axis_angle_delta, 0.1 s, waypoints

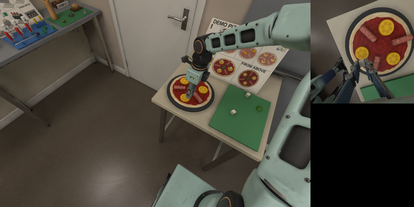R 453 278 89, -1 -1 -100, 100 -6 -1, 17. Base. Camera -21 175 674, 46 31 -83, 56 -83 0

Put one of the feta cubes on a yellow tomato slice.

position: 0.4 2.1 -1.0; rotation: 0.50 -0.53 0.69 0.7; gripper: 1.6
base: 0.0 0.0 0.0
